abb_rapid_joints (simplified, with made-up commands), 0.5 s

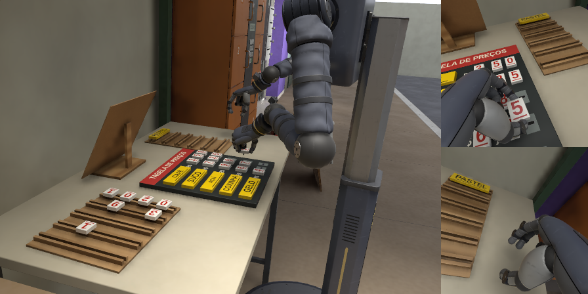R joints 26 74 -63 118 14 -38 84, 459 -298 979, 11 21 -97, 99 -9 10, 43, tips 15 18 125, 24 75 126, 6 76 125, -10 40 66, -22 39 59. L joints -18 22 -51 123 -30 -58 85, 293 2 922, 11 -47 -88, -97 -23 0, 20, tips 15 -22 124, 15 -70 126, 6 -45 63, -10 -43 56, -22 -42 51. Torso joints 879. Base. Camera -164 1169 1344, 40 -86 -32, -89 -44 6
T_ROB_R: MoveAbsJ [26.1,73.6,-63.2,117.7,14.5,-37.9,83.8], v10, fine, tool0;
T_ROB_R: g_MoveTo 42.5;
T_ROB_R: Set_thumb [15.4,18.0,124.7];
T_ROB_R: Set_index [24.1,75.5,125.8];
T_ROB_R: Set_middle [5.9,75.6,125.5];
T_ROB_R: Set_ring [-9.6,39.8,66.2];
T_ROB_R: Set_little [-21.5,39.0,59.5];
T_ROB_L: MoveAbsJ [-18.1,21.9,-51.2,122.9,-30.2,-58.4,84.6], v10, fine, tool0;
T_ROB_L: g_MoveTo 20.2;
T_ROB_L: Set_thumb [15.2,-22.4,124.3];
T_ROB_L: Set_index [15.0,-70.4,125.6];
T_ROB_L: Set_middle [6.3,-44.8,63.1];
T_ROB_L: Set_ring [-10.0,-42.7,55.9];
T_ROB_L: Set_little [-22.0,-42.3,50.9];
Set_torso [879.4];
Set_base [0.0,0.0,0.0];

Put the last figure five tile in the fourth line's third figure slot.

T_ROB_R: MoveAbsJ [26.1,73.6,-63.2,117.7,14.5,-37.8,83.8], v10, fine, tool0;
T_ROB_R: g_MoveTo 42.7;
T_ROB_R: Set_thumb [15.3,18.0,124.6];
T_ROB_R: Set_index [24.0,74.7,125.8];
T_ROB_R: Set_middle [6.0,75.8,125.4];
T_ROB_R: Set_ring [-9.6,39.9,66.3];
T_ROB_R: Set_little [-21.4,39.0,59.5];
T_ROB_L: MoveAbsJ [-17.4,20.2,-52.9,118.4,-30.8,-55.2,83.9], v60, fine, tool0;
T_ROB_L: g_MoveTo 5.1;
T_ROB_L: Set_thumb [16.0,-33.4,121.7];
T_ROB_L: Set_index [16.4,-58.6,123.3];
T_ROB_L: Set_middle [6.3,-44.8,63.0];
T_ROB_L: Set_ring [-10.5,-42.2,56.6];
T_ROB_L: Set_little [-21.4,-41.8,51.3];
Set_base [0.3,0.0,0.0];
